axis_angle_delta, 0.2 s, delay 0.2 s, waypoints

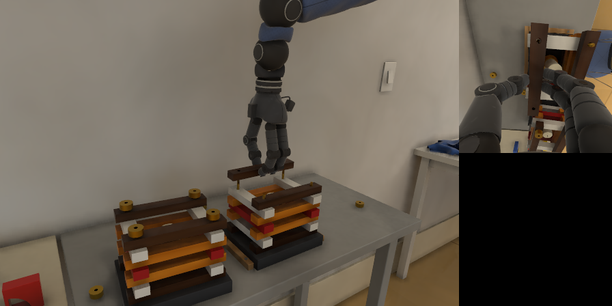R 691 -237 188, 2 0 -100, -96 28 -2, 20, tips 0 -22 176, 15 21 178, -15 21 178. Base. Camera 261 379 456, 63 -72 -31, -75 -66 2

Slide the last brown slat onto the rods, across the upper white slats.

position: 0.0 0.0 -2.4; rotation: 0.38 0.92 -0.10 0.6; gripper: 0.6; thumb: 0.0 0.5 -0.1; index: 0.0 -0.4 -0.1; middle: 0.0 -0.5 -0.1
base: 0.0 0.0 0.0
